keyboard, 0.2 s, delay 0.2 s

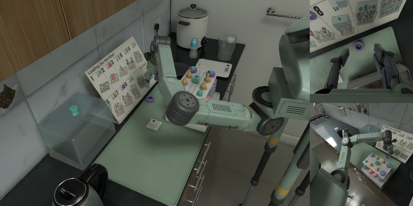R -28 711 1035, -19 96 21, 74 0 67, 62. Base. Camera 1701, -1 64 77, 100 2 0

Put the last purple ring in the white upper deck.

> a1 f21
